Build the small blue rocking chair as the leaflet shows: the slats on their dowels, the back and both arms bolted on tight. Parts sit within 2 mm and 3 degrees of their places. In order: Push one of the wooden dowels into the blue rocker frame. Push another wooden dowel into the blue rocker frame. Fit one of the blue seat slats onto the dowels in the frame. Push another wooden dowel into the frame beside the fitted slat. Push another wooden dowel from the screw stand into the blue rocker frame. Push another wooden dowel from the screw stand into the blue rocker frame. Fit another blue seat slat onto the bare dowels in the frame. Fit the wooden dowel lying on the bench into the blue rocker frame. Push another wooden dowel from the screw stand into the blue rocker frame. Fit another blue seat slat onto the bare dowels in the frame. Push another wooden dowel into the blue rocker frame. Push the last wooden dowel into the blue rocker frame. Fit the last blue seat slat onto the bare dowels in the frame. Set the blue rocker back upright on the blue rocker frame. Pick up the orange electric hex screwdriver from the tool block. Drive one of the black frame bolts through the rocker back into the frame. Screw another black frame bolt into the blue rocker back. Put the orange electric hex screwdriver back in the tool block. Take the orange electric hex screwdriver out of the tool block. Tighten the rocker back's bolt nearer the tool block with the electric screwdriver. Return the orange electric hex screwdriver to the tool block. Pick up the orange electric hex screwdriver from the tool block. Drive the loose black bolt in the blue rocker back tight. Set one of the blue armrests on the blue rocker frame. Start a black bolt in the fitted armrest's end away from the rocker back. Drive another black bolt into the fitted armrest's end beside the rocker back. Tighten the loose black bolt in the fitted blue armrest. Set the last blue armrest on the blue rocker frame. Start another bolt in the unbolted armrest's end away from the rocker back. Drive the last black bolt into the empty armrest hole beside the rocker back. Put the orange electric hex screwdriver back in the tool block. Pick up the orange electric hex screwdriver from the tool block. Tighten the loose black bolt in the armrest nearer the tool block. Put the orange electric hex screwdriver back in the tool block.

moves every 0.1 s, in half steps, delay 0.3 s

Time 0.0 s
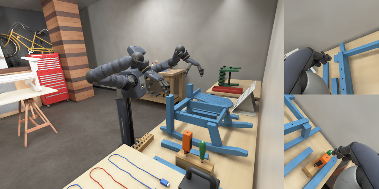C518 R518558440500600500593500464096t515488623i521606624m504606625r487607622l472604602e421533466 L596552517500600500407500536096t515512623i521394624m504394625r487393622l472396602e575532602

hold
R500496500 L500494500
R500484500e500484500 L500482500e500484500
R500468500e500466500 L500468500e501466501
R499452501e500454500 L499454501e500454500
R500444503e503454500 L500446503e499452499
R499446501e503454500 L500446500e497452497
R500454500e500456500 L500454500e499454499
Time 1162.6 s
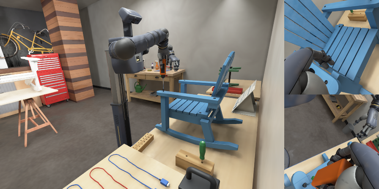C518 R532528495502600498514501599037t515519624i521571626m504571625r487571622l472566609e480497413 L571547581500600500467500595073t515497625i523410626m506409625r490460566l478460559e531470669

Rr500496499
Ri499483495
Rt501529492
R499510499i499484496
R499516499
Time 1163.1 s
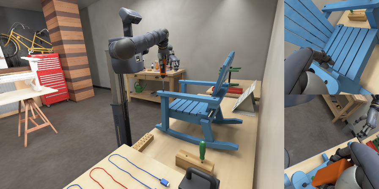C518 R532528495502600498514501599036t515519624i522570626m504571625r487571622l472566609e480497413 L571547581500600500467500595073t515497625i523410626m506409625r490460566l478460559e531470669

R501518499t502528492i500485496m500491497r500497500
R501518499
Ri499484496m500492498r501496499
R501518496t503532491i499483495m500491498r501495499
R501518496t503534490i499482495
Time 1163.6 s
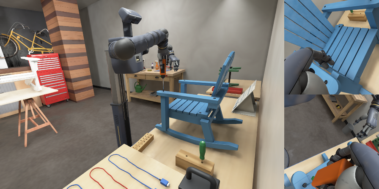C518 R532529495502600498514501599036t515519624i521570626m504570625r487570622l472566609e480497413 L571547581500600500467500595073t515497625i523410626m506409625r490460566l478460559e531470669

hold
hold
Rm500490497
R503518497
hold
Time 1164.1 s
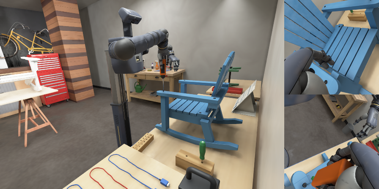C518 R532529495502600498514501599036t515519624i521570625m504570625r487570622l472566609e480497413 L571547581500600500467500595073t515497625i523410626m506409625r490460566l478460559e531470669

R500518497t503533490m501491497
R500518497
hold
R501518496
hold
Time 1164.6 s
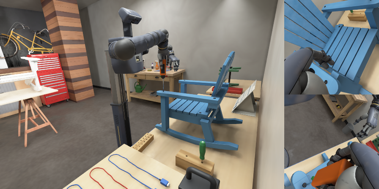C518 R532529495502600498514501599036t515519624i521570625m504570625r487570622l472566609e480497413 L571547581500600500467500595073t515497625i523410626m506409625r490460566l478460559e531470669

hold
R501518499
hold
R500518497
hold
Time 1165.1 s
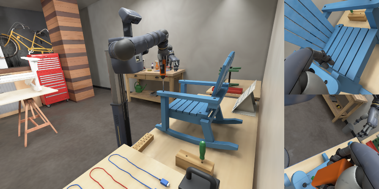C518 R532530495502600498514501599036t515519624i521570625m504570625r487570622l472566609e480498413 L571547581500600500467500595073t515497625i523410626m506409625r490460566l478460559e531470669

R501518496
hold
R503518497
hold
R500518497
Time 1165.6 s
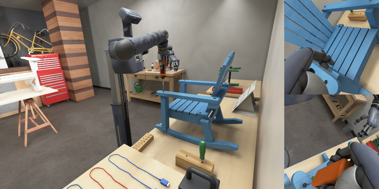C518 R531530495502600498514501599036t516519624i521570625m504570625r487570622l472566609e480498413 L571547581500600500467500595073t515497625i523410626m506409625r490460566l478460559e531470669

R500518497t502532491i499483495m500491498
hold
R501518496
hold
R503518497
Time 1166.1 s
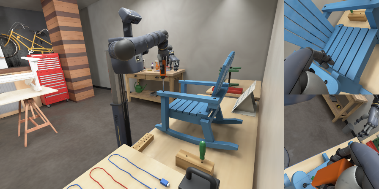C518 R531530495502600498514501599036t515519624i521570625m504570625r487570622l472566609e480498413 L571547581500600500467500595073t515497625i523410626m506409625r490460566l478460559e531470669

hold
R501518496
R501518496
R500518497
hold
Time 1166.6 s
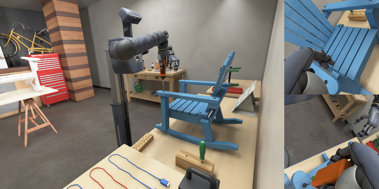C518 R532531495502600498514501599036t515519624i521570625m504570625r487570622l472566609e480498413 L571547581500600500467500595073t515497625i523410626m506409625r490460566l478460559e531470669

hold
hold
hold
hold
R501518496
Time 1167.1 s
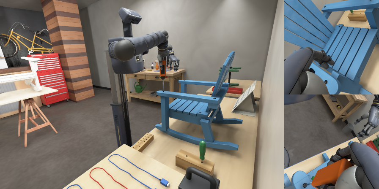C518 R531531495502600498514501599036t515519624i521570625m504570625r487570622l472566609e480498413 L571547581500600500467500595073t515497625i523410626m506409625r490460566l478460559e531470669

hold
hold
hold
hold
R501518499
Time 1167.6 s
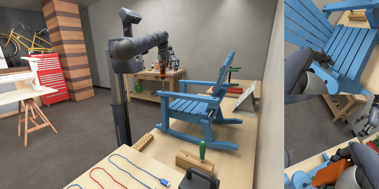C518 R531531495502600498514501599036t515519624i521570625m504570625r487570622l472566609e480498413 L571547581500600500467500595073t515497625i523410626m506409625r490460566l478460559e531470669

hold
hold
hold
R501518496
hold
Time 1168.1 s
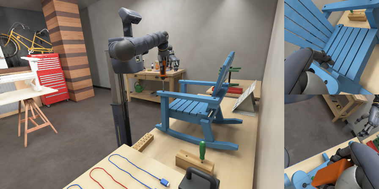C518 R532531495502600498514501599036t515519624i521570625m504570625r487570622l472566609e480498413 L571547581500600500467500595073t515497625i523410626m506409625r490460566l478460559e531470669

hold
hold
R500518497
hold
hold
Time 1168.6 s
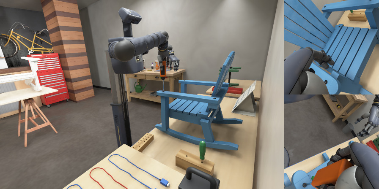C518 R532532495502600498514501599036t515519624i521570625m504570625r487570622l472566609e480499413 L571547581500600500467500595073t515497625i523410626m506409625r490460566l478460559e531470669

hold
R500518497
hold
hold
R501518499
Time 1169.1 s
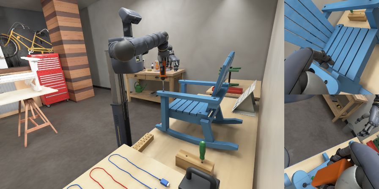C518 R532532495502600498514501599036t515519624i521570625m504570625r487570622l472566609e479499413 L571547581500600500467500595073t515497625i523410626m506409625r490460566l478460559e531470669

hold
hold
hold
hold
R501516496t512532491i499488497
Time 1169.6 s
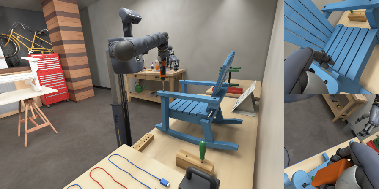C518 R532532495502600498514501599036t515519624i521570625m504570625r487570622l472566609e480499413 L571547581500600500467500595073t515497625i523410626m506409625r490460566l478460559e531470669

Rt531532494i499497500r501492498
Rt534530495i499498500m497488497
Rt529528494r501494498
Rt526528494i499494498r500495499
Rt526527494r500496499
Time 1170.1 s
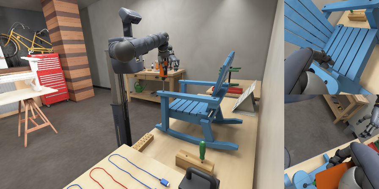C518 R531533495502600499512501599036t499519622i522565625m506574626r487571622l472566609e480499413 L571547581500600500467500595073t515497625i523410626m506409625r490460566l478460559e531470669

Rt526528494m497487496
R501510496t529529494i498494498m496486496
R501500496t531531494i498494499m495485496
R503490497t531531493i498493498r501495499
R504490499
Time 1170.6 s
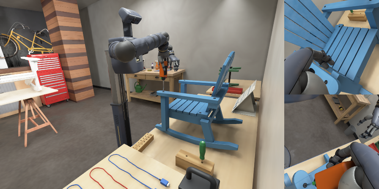C518 R531533495502600499510501600036t496519621i522564624m508575626r486570622l472566609e480499413 L571547581500600500467500594073t515497625i523410626m506409625r490460566l478460559e531470669

Rt530530494i498493498
Rt530527495i498495498r500495499
Rt529526496i499495499m496486496
R500492500499508499500t528524497i499497499r500496499
R501490499499496499500t528523497m496487496
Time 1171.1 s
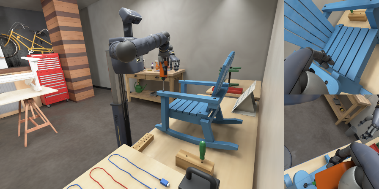C518 R532533495500600499509501600036t496519622i521565625m507576626r486570622l472566609e481499413 L572547581500600500467500594073t515497625i523410626m506409625r490460566l478460559e531470669

R501490496500480497500t528522497e513496504
R500490497499472496500t527522497e516494504
R499490499499470496500t525524496i499494498e521498507
R499492499500470497500t525529494i499490498m498483495e524500510
R499492499500470500500t523532492i499488497e523500508
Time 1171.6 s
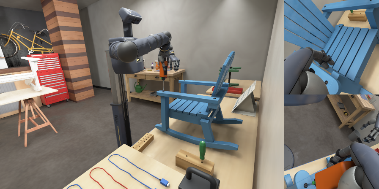C518 R532532494500600499496501600038t501518623i521567625m506576626r486569622l472566609e484500414 L572547581500600500467500594073t515497625i523410626m506409625r490460566l478460559e531470669

R499492499499468499500t522534489i499485496m499482494r501498500
R499494499499468499500t519532490m499483494
R499494499500468500500t515530491i499485496
R499492499500468500500t512528492i499485496m500486495
R499492499500480500500t509526493i499485496
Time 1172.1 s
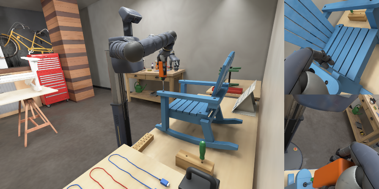C518 R532532493502600499463501593039t515519625i521570626m503574627r486566621l472566609e491501418 L572547581500600500467500595073t515497625i523410626m506409625r490460566l478460559e531469669

Rt506525494i499486496m501489496
Rt497521495i500487497m501494498r501498499
Rt493519496i501488497
Rt491518496
Rt490519496
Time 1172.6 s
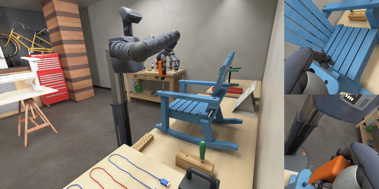C518 R532531493502600500446501584034t530520624i519571626m503569625r487565621l472566609e495501419 L571547581500600500467500595073t515497625i523410626m506409625r490460566l478460559e531469669

R500500500t490521496i500487497
R500502500t491524494i500486496m501493497
Rt493526493
Rt494527493m501492497
Rt495528492
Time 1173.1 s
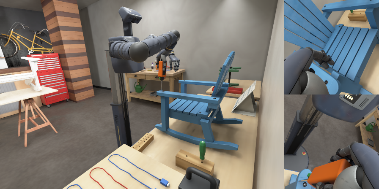C518 R532532493502600500447501585037t522518625i520570626m503570625r487566621l472566609e495501419 L572547581500600500467500595073t515497625i523410626m506409625r490460566l478460559e531469669

Rt495530491i500486496m501491497
R500486497499504499500i500485496
R501468490499508499500t495531491m501490497
R504464479499516499500t495531491
R508480463499528499500
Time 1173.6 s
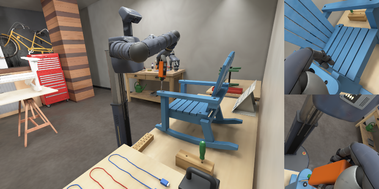C518 R532532493502600500447501585037t519518625i520569625m503571625r487567622l472566609e495501419 L571547581500600500467500595073t515497625i523410626m506409625r490460566l478460559e531469669

R511494452499536499500t495530491i500486496
R511500449499538499500
R513504453499538499500t495529492i500487497m500490497
R513510456499536499500
R511516460499536499500
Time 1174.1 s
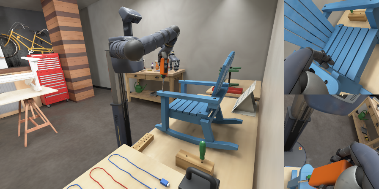C518 R534527484503600498467503595037t517518625i520569625m504571625r487568622l472566609e485499415 L571547581500600500467500595073t515497625i523410626m506409625r490460566l478460559e531469669

R510522462497538497500t496528493e448498487
R508526463497538497500e450500490
R510530465497538497500t496526493i501489497m501491497e456504493
R508534466499538499500e458506494
R508536466499538499500t497526494e459502496
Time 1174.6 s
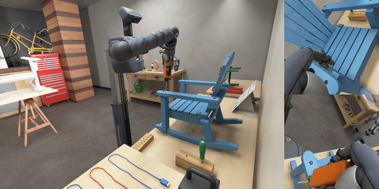C518 R538531473503600495502505600038t515518625i520569626m503571626r487569622l472566609e472499412 L572547581500600500467500595073t515497625i523410626m506409625r490460566l478460559e532469669

R508536466499536499500t498527493
R510534467497536497500t498529493i499489497m500490497
R510534467497538497500
R508534466499538499500
R508534466499538499500
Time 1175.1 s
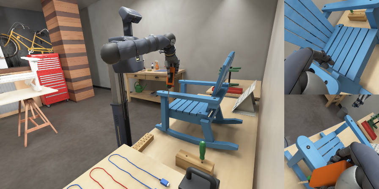C518 R540541464502600493535506593038t514517625i521568625m504571626r487569622l472566609e462501411 L571547581500600500467500595073t515497625i523410626m506409625r490460566l478460559e531469669

R508534466497538497500
R510534467497536497500
R510534467497536497500
R510534467499538499500
R508536466497538500500
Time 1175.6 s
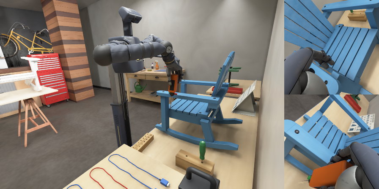C518 R543551454501600491566507575038t514517625i520568625m503571626r487569622l472566609e454502411 L571547581500600500467500595073t515497625i523410626m506409625r490460566l478460559e531469669

R508534466496538499500
R510534467497538497500
R510534467497536497500
R508536466497536497500
R510534465497538497500
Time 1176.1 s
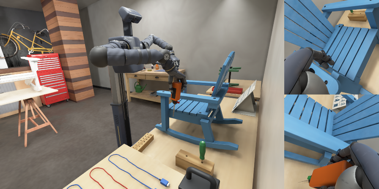C518 R545561445498599489587507548038t514517625i520568625m503571626r487569622l472566609e451503411 L571547581500600500467500595073t515497625i523410626m506409625r490460566l478460559e531469669

R508534466499538499500
R510534467499538499500e511506500
R510536467499538499500
R511534466497538497500
R508534466496538499500
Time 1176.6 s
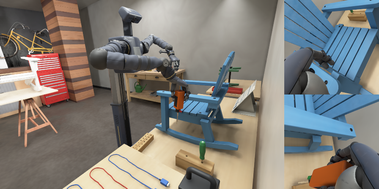C518 R547571436496599489599506516038t514517625i520568625m503571626r487569622l472566609e452506411 L571547581500600500467500595073t515497625i523410626m506409625r490460566l478460559e531469669

R508534466497538500500
R510534467499538499500
R511534466497538497500
R511534466496538499500t499529492
R508534466497538500500
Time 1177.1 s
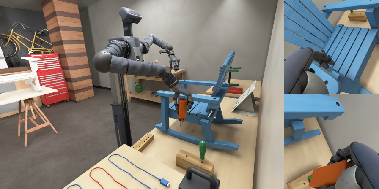C518 R550581427493599489598505481038t514517625i520568625m503571626r487569622l472566609e456511412 L571547581500600500467500595073t515497625i523410626m506409625r490460566l478460559e531469669

R508534466499538499500
R508534466497536497500
R510534467497536497500t499530492m501490496
R507536473497530500500
R506538483497520500500
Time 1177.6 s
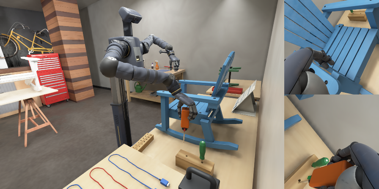C518 R553591417491599491585503448038t515517625i520568625m503571626r487569622l472566609e463517413 L571547581500600500467500595073t515497625i523410626m506409625r490460566l478460559e531469669

R501530493
R499514499500502500500
R500500500t500531492i500488497
hold
hold
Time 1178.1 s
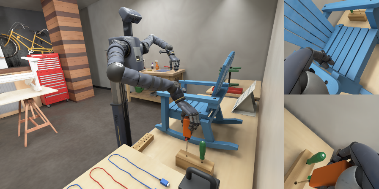C518 R554600412489599491574502433038t515517625i520569625m504571625r487569622l472566609e467523416 L572547581500600500467500595073t515497625i523410626m506409625r490460566l478460559e531469669

hold
hold
R499494501
hold
Rt498530492
hold
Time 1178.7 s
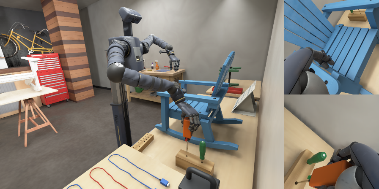C518 R554600412489599491574502433038t515518625i520569625m504571625r487569622l472566609e467522416 L572547581500600500467500595073t515497625i523410626m506409625r490460566l478460559e531469669

hold
R500510500e506498500
R499520499
R499522499
R500518500
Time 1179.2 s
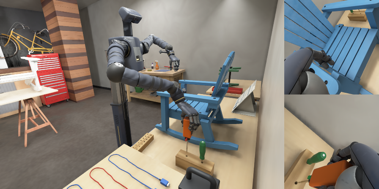C518 R554601412489599491574502433038t515518625i520569625m504571625r487569622l472566609e467522415 L571547581500600500467500595073t515497625i523410626m506409625r490460566l478460559e531469669

R501514501
R499512501
R499512501
R499510501
R500506500
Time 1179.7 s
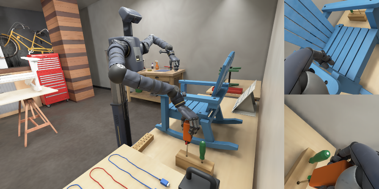C518 R554606412489599491574502433038t515518625i520569625m504571625r487569622l472566609e468524416 L571547581500600500467500595073t515497625i523410626m506409625r490460566l478460559e531469669

hold
hold
hold
R499512501
R500530500
R499540501
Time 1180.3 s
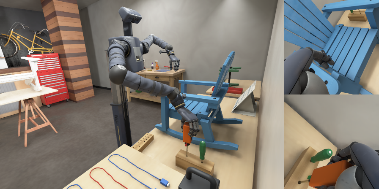C518 R554608412489599491574502433038t515518625i520569625m504571625r487569622l472566609e469525417 L571547581500600500467500595073t515497625i523410626m506409625r490460566l478460559e531469669

R500540500
R500534500
R499526501
R499520501
R500518500
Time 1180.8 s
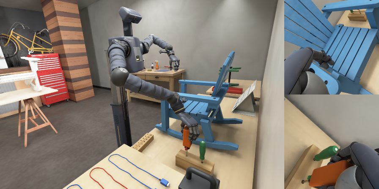C518 R554617412489599491574502433038t515518625i520569625m504571625r487569622l472566609e471530419 L571547581500600500467500595073t515497625i523410626m506409625r490460566l478460559e531469669

R500510500
hold
hold
R500498500t498523495i501491498m500492498r501495498
Rt499508499i500497499m500497499r500498500
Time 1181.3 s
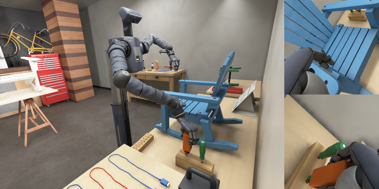C518 R554622412489599491574502433038t515518625i520569625m504571625r487569622l472566609e472532421 L571547581500600500467500595073t515497625i523410626m506409625r490460566l478460559e531469669

Rt500499500i500501500m500501500r500501500l500501500
Rt500498500i499502500m500502500r500502500l500503500
Rt500497500i500503500m500503500r500503500l500504500
Rt500497500i500504500m500504500r500504500l500505500
Rt500491499i500513500m500511500r500513500l500518500
Rt500493500i501514500m500511500r500514500l500518500
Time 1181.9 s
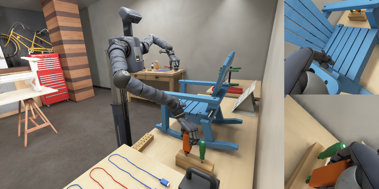C518 R554622412489599491574502433042t515515625i520570626m503573626r487571622l472568609e472532421 L571547581500600500467500595073t515497625i523410626m506409625r490460566l478460559e531469669

hold
Rt500499500l501505499
Rt500501500
hold
hold
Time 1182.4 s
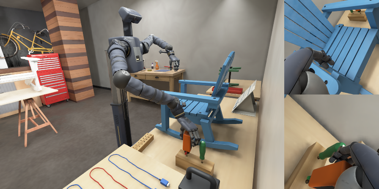C518 R554622412489599491574502433064t515506625i521585626m503585626r487586622l472588609e472532421 L571547581500600500467500595073t515497625i523410626m506409625r490460566l478460559e531469669

R500472500e496480490
R500440500
R500410500
R499394501
R500386500
R500392500e480448480
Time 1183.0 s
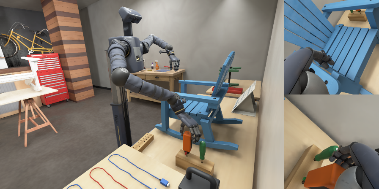C518 R554611412489599491574502433064t515508625i521586626m503586626r487586622l473588609e469527418 L571547581500600500467500595073t515497625i523410626m506409625r490460566l478460559e531469669

R500412500
R500436500
R500468500m501500500
R500488500
hold
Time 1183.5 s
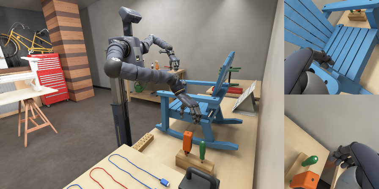C518 R554586412489599491574502433064t515508625i521586626m503586626r487586622l473588609e465516413 L571547581500600500467500595073t515497625i523410626m506409625r490460566l478460559e531469669

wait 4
R500502500
hold
hold
hold
R494476503500496500500 L499518476
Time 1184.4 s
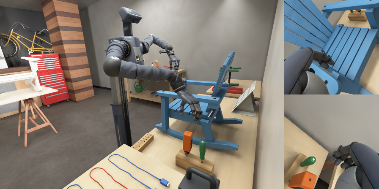C518 R554584412489599491574502433064t515508625i521586626m504586626r487586622l473588609e464515413 L571547581500600500467500595073t515497625i523410626m506409625r490460566l478460559e531469669

R487454504501492499500 L497534455500502500500
R484458507501488499500 L497538452
R483476509501486501500e484490499 L501530465500498500500e513712501
R482484510501486501500e475484497 L501526470e504688482
R480484509501486499500 L499524465e513634465
